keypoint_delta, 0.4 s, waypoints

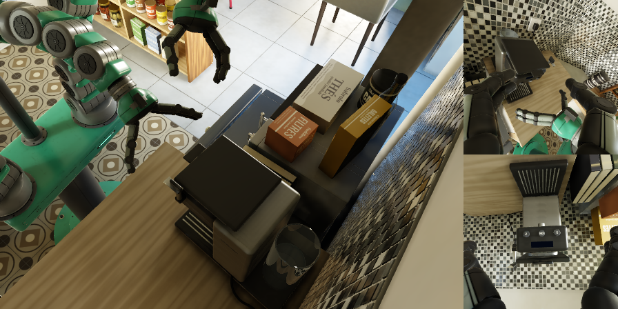R -111 674 441, 63 55 -55, 65 0 76, 126, tips 0 -102 126, 12 102 129, -12 102 129. L -44 503 508, 7 45 -89, -89 -37 -26, 80, tips 0 49 146, 12 -48 147, -12 -48 147. Camera 900, 4 85 53, 100 -5 0

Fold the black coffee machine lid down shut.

done
